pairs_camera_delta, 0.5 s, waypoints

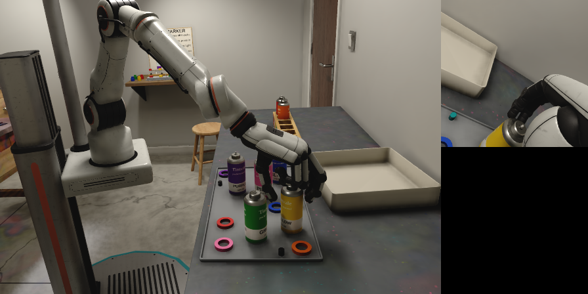R 167 110 837, 18 93 33, 96 -9 -28, 63, tips 21 24 177, 33 109 178, 9 109 178, -14 57 94, -30 56 85. Base. Camera 517, -6 -93 -36

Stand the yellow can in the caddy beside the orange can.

position x=+0 y=+0 z=+0 grip=-18 thumb thumb_x=+0 thumb_y=+9 thumb_z=+0 index index_x=+0 index_y=-10 index_z=+0 middle middle_x=+0 middle_y=-10 middle_z=+0 ring ring_x=+0 ring_y=+0 ring_z=-1 little little_x=+0 little_y=+0 little_z=+0 | base forward=+0 left=+0 turn_left=+0.0
